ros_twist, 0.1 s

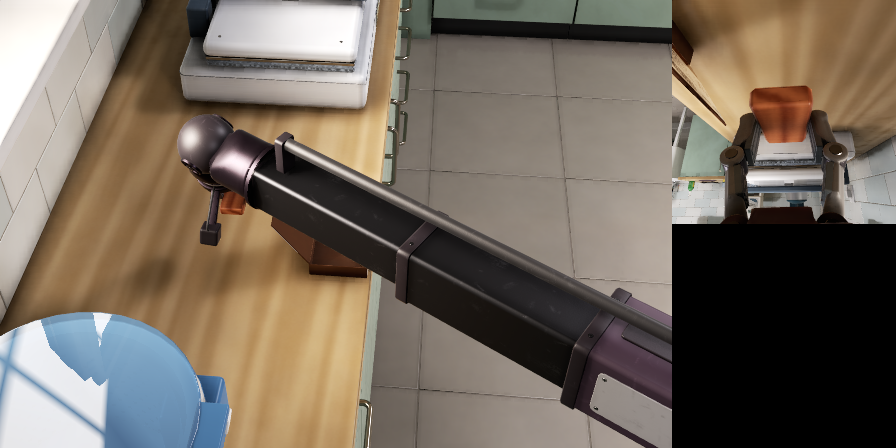R 600 730 118, 49 -1 -87, 1 100 -1, 33. Camera -392 467 1057, 71 8 -70, 10 -99 -2

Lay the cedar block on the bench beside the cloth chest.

twist: {linear: {x: 0.002, y: 0.001, z: -0.109}, angular: {x: 0.00, y: 0.09, z: 0.00}}
gripper: {position: 0.025}
